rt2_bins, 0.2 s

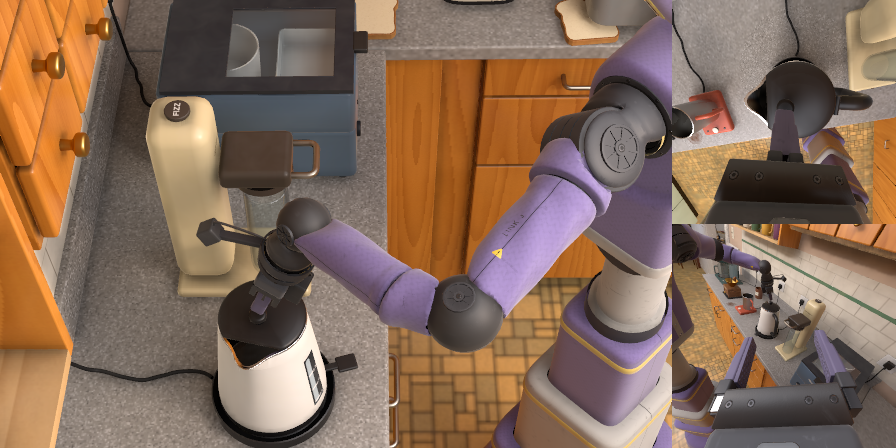R 368 -105 1405, -10 99 -7, 93 12 35, 68. L 269 474 1179, 26 25 -93, 42 -90 -13, 0. Camera -386 918 2380, 45 -40 -80, -69 -72 -3

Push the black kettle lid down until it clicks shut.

0 128 128 128 128 128 128 0 124 124 158 128 128 128 105
